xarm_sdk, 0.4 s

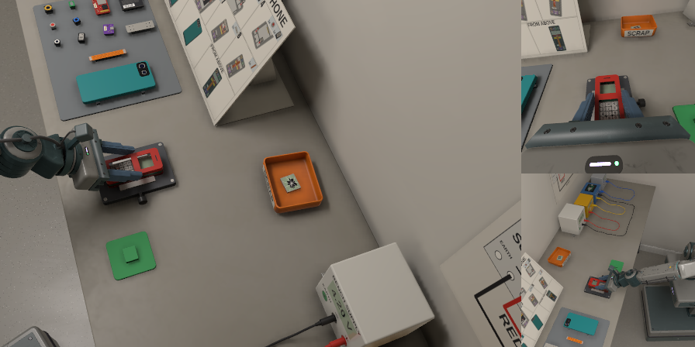R 611 147 48, 76 -25 -60, -32 -95 -1, 49. Base. Camera 422 -360 975, 36 32 -88, 77 -63 9
arm.set_servo_cartesian([611.5, 147.1, 47.7, -179.2, -52.9, -19.1])
arm.set_gripper_position(381)
base.move(0.0, 0.0, 0.0)

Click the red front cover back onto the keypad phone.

arm.set_servo_cartesian([610.9, 147.0, 36.1, -179.7, -53.4, -18.7])
arm.set_gripper_position(294)
base.move(0.2, 0.0, 0.0)
